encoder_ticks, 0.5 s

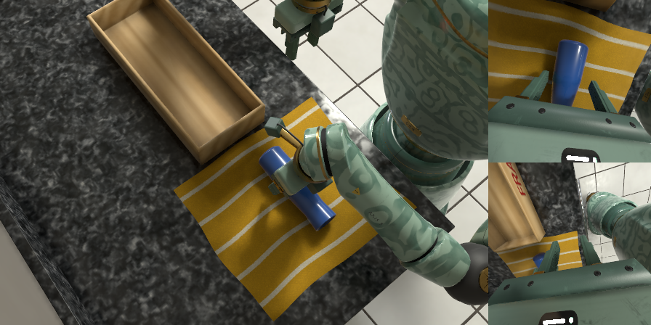R joints 129 49 -79 127 -105 129 -54, 367 -184 154, 1 0 -100, -100 -1 -1, 40. L joints 94 12 -65 94 126 -121 30, 502 -25 41, 0 -26 -97, -100 0 0, 78. Torso joints 214. Base. Camera 768 187 873, -23 -32 -92, -81 59 0
3518,2601,1154,3489,857,3520,1437,40,3114,2190,1305,3114,3478,666,2388,78,214,0,0,2048

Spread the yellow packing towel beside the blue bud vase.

3441,2538,1158,3528,833,3451,1560,30,3240,2294,1254,3292,3662,622,2541,46,214,0,0,2048
